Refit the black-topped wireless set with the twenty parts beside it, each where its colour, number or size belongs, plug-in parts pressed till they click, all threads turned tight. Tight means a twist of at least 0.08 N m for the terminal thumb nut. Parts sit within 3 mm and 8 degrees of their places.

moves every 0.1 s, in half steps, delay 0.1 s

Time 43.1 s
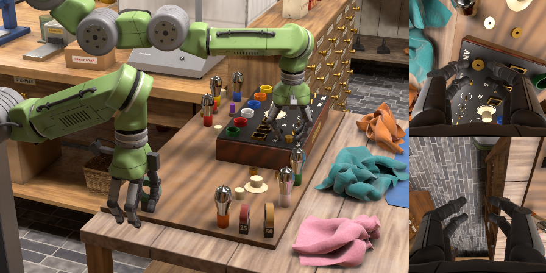C525 R469662521500600500538500592040t518472646i518528646m482528646r482472646e399623547 L557674636500600507400500499029t518522647i518478647m482477646r482522647e480604641

Lt500495500i500505500m500504500r500495500
L496498500500500500500t500495500i500505500m500504500r500495500
Lt501500500i500505500m500504500r500495500
Li500500499m500504501r500495500
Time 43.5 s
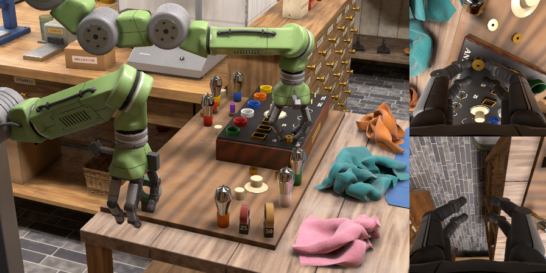C525 R469662521500600500538500592040t518472646i518528646m482528646r482472646e399623547 L557674636500600507400500496019t518518647i518483647m482482646r482516647e480604641

Li500500499m500504500r500495500
Lm500505500r500495500
Lm500505500r500495500
Lm500505500r500495500
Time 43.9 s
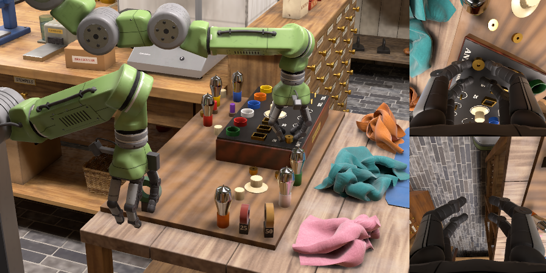C525 R469662521500600500538500592040t518472646i518528646m482528646r482472646e399623547 L557674636500600507400500496021t519519647i518482646m482487647r482510647e480604641

Lm500505500r500495500
Lm500505500r500496500
Lm500505500r500497500
Lt499496499i500504499m500505498r500495498
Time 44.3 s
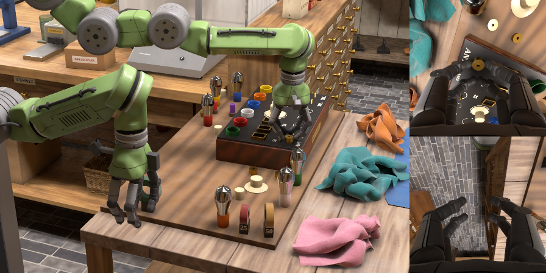C525 R469662521500600500538500592040t518472646i518528646m482528646r482472646e399623547 L557674636500600507400500496021t519519647i518482646m482492647r482506647e480604641

Lt499490496i500513495m500512493r500487493
Lt500485494i500520492m500519489r500480489
Lt500485494i500521491m500520489r500479488
L498496500500504500500
L500498500500526500500
L504498498500554498500
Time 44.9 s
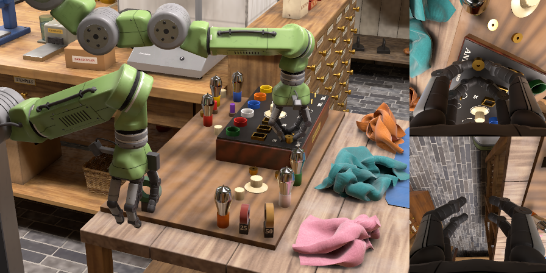C525 R469662521500600500538500592040t518472646i518528646m482528646r482472646e399623547 L557675636500600507400500497016t518517646i518484646m482494646r482504646e480604641

L508498496500584498500
L510498495500604500500
L510498493500612500500
L509498490500614500500
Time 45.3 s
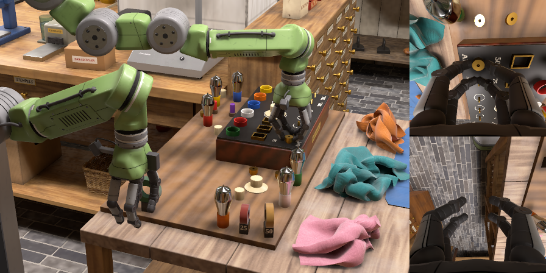C525 R469662521500600500538500592040t518472646i518528646m482528646r482472646e399623547 L559675635504600506418500558016t518517646i518484646m482494646r482504646e480608641

L505498486500612500500
L503498486500614500500
L499498484500614500500
L497498486500614500500
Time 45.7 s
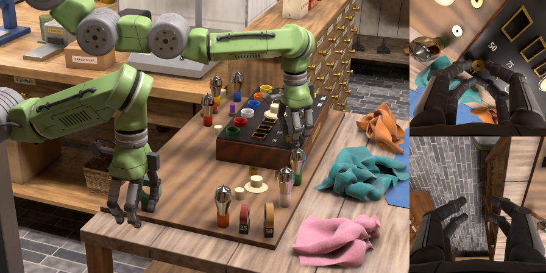C525 R469662521500600500538500592040t518472646i518528646m482528646r482472646e399623547 L561675632507600501485500599016t518516646i518484646m482494646r482504646e480611641

L493498486500614500500
L491496487500614498500
L487498487500614498500
L485498489500614500500
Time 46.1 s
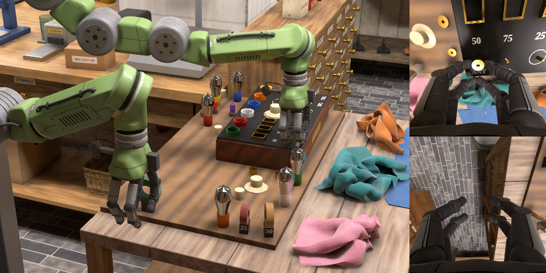C525 R469663521500600500538500592040t518472646i518528646m482528646r482472646e399623547 L560675629506600496561500579016t518516646i518484646m482494646r482504646e479613641

L484498493500614500500
L482498495500614500500
L482496499500614500500
L482498501500612500500
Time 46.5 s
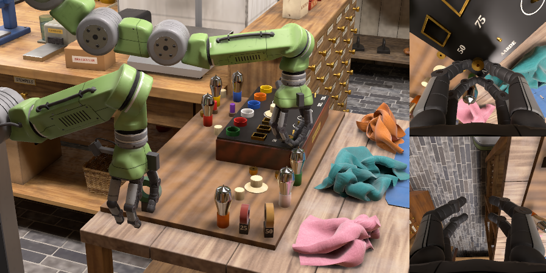C525 R469662521500600500538500592040t518472646i518528646m482528646r482472646e399623547 L557675627501600493599500510016t518516646i518484646m482494646r482504646e480614641

L484498505500596498500
L488498505500574498500
L492498504500542500500i499521491
L496496502500516500500i499521491
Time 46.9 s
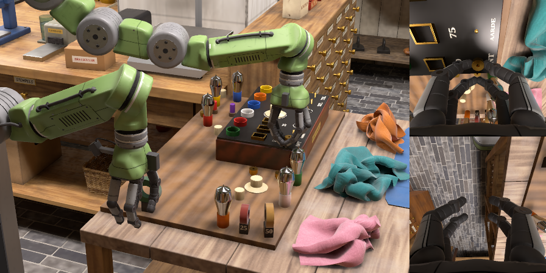C525 R469662521500600500538500592040t518472646i518528646m482528646r482472646e400623547 L555675628497600494589500454016t518516646i518484646m482494646r482504646e479616641

Li499521491
Li499521491
Lt500490496i499516494m500515493r500485492
Lt500497499i500506498m500505498r500495498
L498498500t500501500i500499500m500499500r500501500
Lt500501500i500499500m500499500r500501500
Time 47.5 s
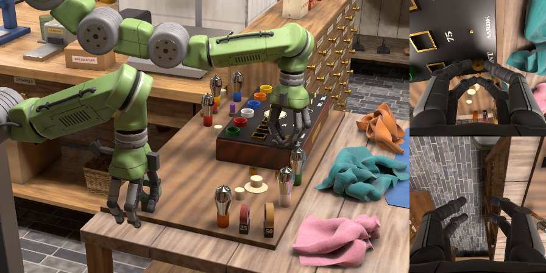C525 R469662521500600500538500592040t518472646i518528646m482528646r482472646e400623547 L554675628497600494585500448018t518517646i518483646m482493646r482505646e480616641

Lt500502500i500499500m500498500r500502500
Lt500502500i500499500m500498500r500502500
L496498500t500506500i500495500m500493500r500507500
Lt500507500i500491500m500486500r500515500
Lt500504500i500493500r500515500
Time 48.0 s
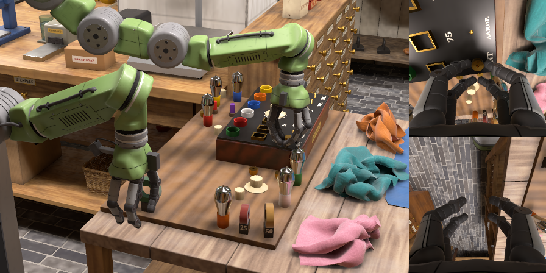C525 R469662521500600500538500592040t518472646i518528646m482528646r482472646e400623547 L555675628497600494585500448026t518522646i518479646m482488646r482510646e480616641

Lt501500500i500497500
L496498500500496500500t500499500i500502500
L500494498500474500500
L504492496500446500500
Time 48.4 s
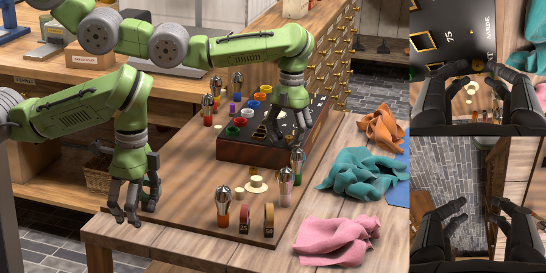C525 R469662521500600500538500592040t518472646i518528646m482528646r482472646e399623547 L555675628497600494587500450032t518524646i518475647m482477646r482523646e480616641

L508492496500416500500
L510498499500398500500
L512498501500388500500
L512498505500386500500
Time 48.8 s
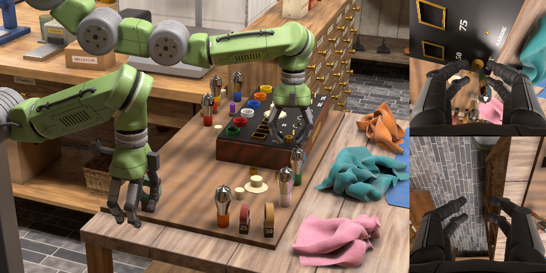C525 R469662521500600500538500592040t518472646i518528646m482528646r482472646e399623547 L557674627500600493600500499031t518524646i518476646m482477646r482523646e480614641

L512496507500386500500
L510498509500386500500
L507496510500388500500
L505498514500388500500
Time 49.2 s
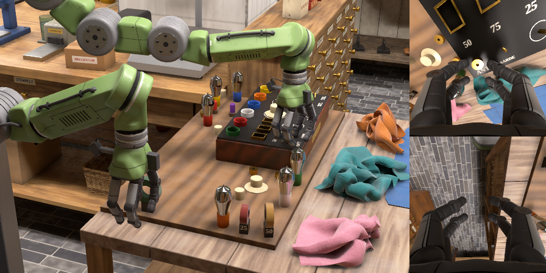C525 R469662521500600500538500592040t518472646i518528646m482528646r482472646e399623547 L560674629505600496561500579031t518524646i518476646m482477646r482523646e480611641

L503498516500388498500
L499496516500386498500e502492498
L493498516500386500500
L491498516500386500500e502492498
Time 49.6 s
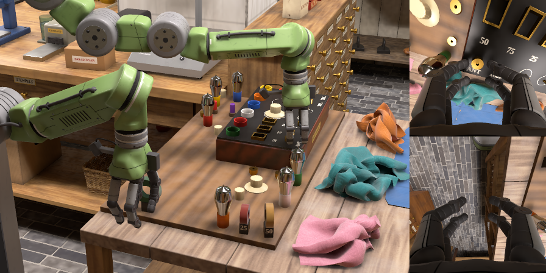C525 R469662521500600500538500592040t518472646i518528646m482528646r482472646e399623547 L561674633507600501485500599031t518524646i518477646m482477646r482523646e480609641

L489498513500386500500e502494498
L487498511500386500500e502500498
L483498509500386500500e502498498
L482500507500390500500e502500500
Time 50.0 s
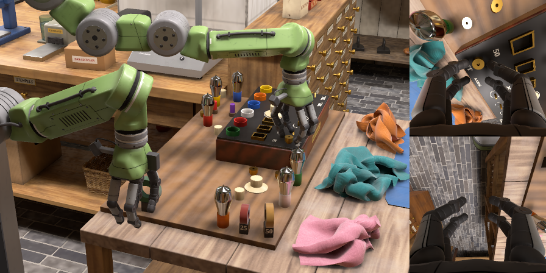C525 R469663521500600500538500592040t518472646i518528646m482528646r482472646e400623547 L559674635504600506418500557031t518524646i518477646m482477646r482523646e480608641

L484500505500404500500e502500500
L486502503500426500500t500498500i500503500m500502500r500498500e502498500
L492498502500458500500t500496500i500505500m500504500r500496500e502494500
L494498500500484500500t500496500r500496500
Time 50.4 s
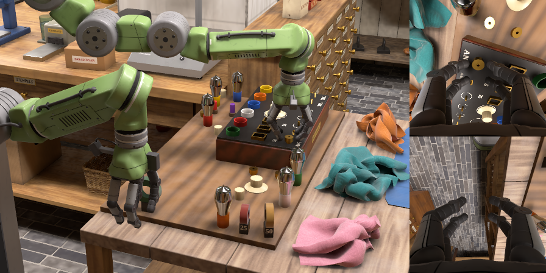C525 R469662521500600500538500592040t518472646i518528646m482528646r482472646e400623547 L557674636500600507400500499029t518523646i518478647m482478646r482522646e480608641

Lt500496500i500505500m500504500r500496500
Lt500496500i500505500m500504500r500496500
Lt500496500i500505500m500504500r500496500
Lt500501500i500501500m500504500r500496500
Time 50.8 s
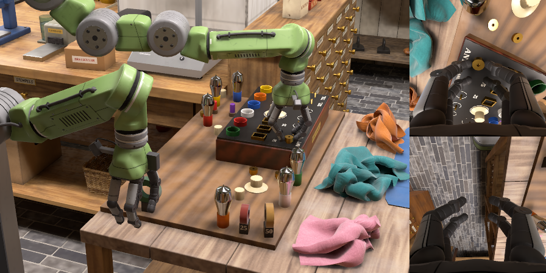C525 R469662521500600500538500592040t518472646i518528646m482528646r482472646e400623547 L557674636500600507400500496020t518518647i518483647m482483646r482517646e480608641

Lm500504501r500496501
Li500500499m500504500r500496500
Lm500505500r500495500
Lm500506500r500494500
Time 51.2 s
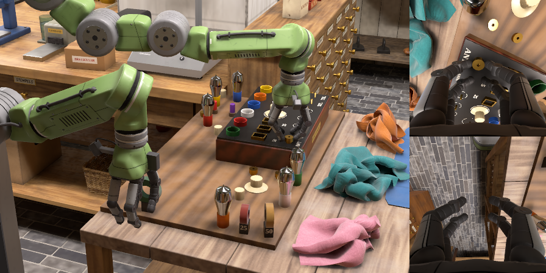C525 R469662521500600500538500592040t518472646i518528646m482528646r482472646e400623547 L557674636500600507400500496021t518520647i518483647m482487647r482513647e480608641

Lm500505500r500495500
Lm500505500r500495500
Lt500498499i500503499m500503498r500497498
Lt500492497i500511496m500510495r500490495
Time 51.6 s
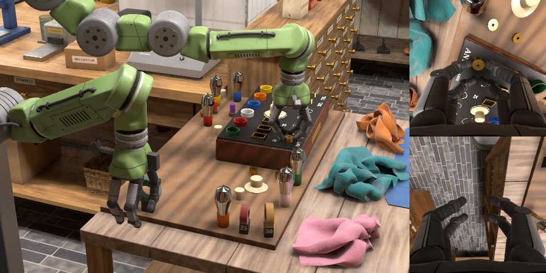C525 R469662521500600500538500592040t518472646i518528646m482528646r482472646e399623547 L557675636500600507400500496019t518518646i518483646m482494646r482506646e480608641

Lt500487495i500519492m500517490r500483490
L498498500500504500500t500486495i500521491m500519490r500481490
L500498500500526500500
L504498498500554500500i500519492
L508498496500584500500
